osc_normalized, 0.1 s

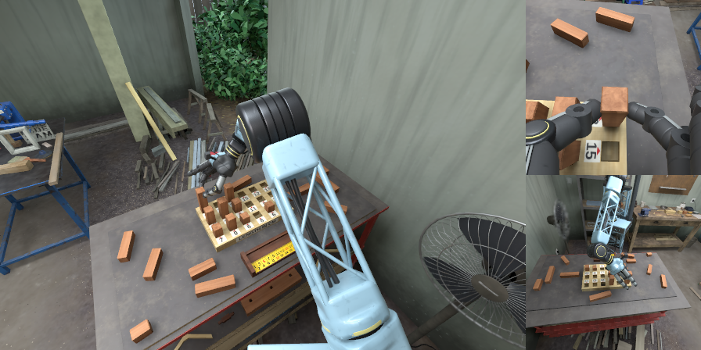R 706 425 164, -34 62 -70, 87 50 2, 25, tips 0 -24 175, 30 102 174, 0 24 177, -30 96 176. Base. Camera 25 202 823, 76 -1 -65, -2 -100 0

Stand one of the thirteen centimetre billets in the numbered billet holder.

[0.000, 0.000, 0.000, 0.000, 0.000, 0.000, 0.87, 0.000, 0.000, 0.000, 0.000, 0.000, 0.000, 0.000, 0.000, 0.000, 0.000, 0.000, 0.000, 0.000, 0.000, 0.000]
